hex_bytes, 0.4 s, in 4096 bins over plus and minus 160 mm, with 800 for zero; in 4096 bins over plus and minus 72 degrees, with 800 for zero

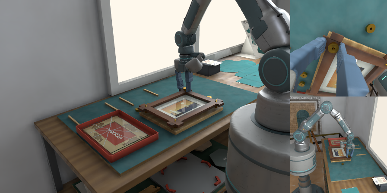R 182 486 1167, 5 100 -5, 70 -7 -71, 32. Base. Camera 557, -2 40 91, 100 6 0

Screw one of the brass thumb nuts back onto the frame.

88C7C77F780085527CA52800800800
